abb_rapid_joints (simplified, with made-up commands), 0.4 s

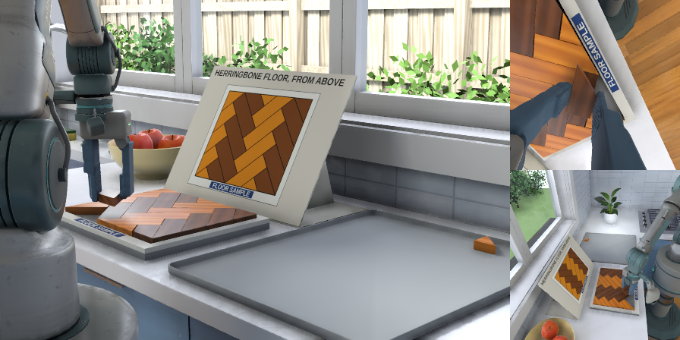R joints -62 27 107 -1 46 6, 277 456 66, 0 -1 -100, -83 55 -1, 38. Torso joints 196. Base. Camera -115 -853 379, 47 86 -20, 88 -48 -1
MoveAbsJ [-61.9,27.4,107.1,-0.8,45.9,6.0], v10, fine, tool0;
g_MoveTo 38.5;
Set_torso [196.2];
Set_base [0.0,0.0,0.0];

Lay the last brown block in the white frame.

MoveAbsJ [-65.6,29.7,104.9,0.1,45.6,7.5], v150, fine, tool0;
g_MoveTo 34.5;
Set_base [0.0,-0.2,0.0];
